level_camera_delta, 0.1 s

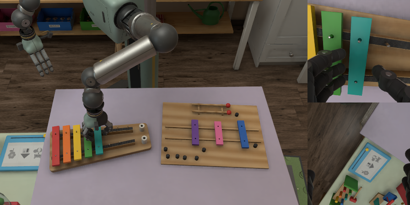R -508 1006 1023, 0 100 0, 63 0 -78, 126, tips 0 -75 145, 23 74 147, 0 74 147, -23 74 147. L -226 1122 720, -6 100 -1, 98 6 18, 38, tips 0 29 145, 23 -27 147, 0 -27 147, -23 -27 147. Base. Camera 1210, 0 79 62, 100 -1 0

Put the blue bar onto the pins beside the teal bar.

R500500500 L537488503500501500501t500501500i500499500m500499500r500500500 B500500500
